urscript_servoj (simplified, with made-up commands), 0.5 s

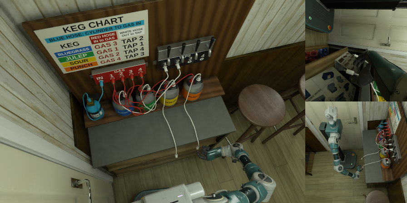R joints 16 56 -58 56 -30 70 -18, 381 -305 701, 61 53 -59, -61 79 7, 36, tips 15 21 124, 24 72 125, 6 72 125, -10 40 66, -22 39 60. Torso joints 758. Base. Camera 129 40 2057, 42 -5 -91, -11 -99 0
servoj([0.2718, 0.9783, -1.0097, 0.9719, -0.5165, 1.2291, -0.3159])
rq_move(159)
set_thumb([0.015, 0.021, 0.124])
set_index([0.024, 0.072, 0.125])
set_middle([0.006, 0.072, 0.125])
set_ring([-0.010, 0.040, 0.066])
set_little([-0.022, 0.039, 0.060])
set_torso([0.758])
set_base([0.000, 0.000, 0.0000])

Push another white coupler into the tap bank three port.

servoj([0.3154, 0.9056, -1.0230, 0.8896, -0.5459, 1.2353, -0.3119])
rq_move(158)
set_index([0.025, 0.073, 0.125])
set_ring([-0.010, 0.041, 0.065])
set_little([-0.021, 0.039, 0.059])
set_base([0.000, 0.000, -0.0001])
